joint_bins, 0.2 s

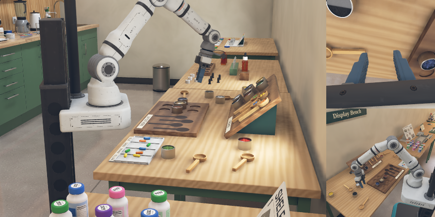R joints -22 36 92 7 66 22, 540 220 113, -26 1 -97, -6 -100 0, 42. Torso joints 474. Base. Camera 58 -1883 541, 13 96 -26, 99 -14 -1

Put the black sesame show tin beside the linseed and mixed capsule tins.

126 138 109 128 136 131 145 128 128 128 128
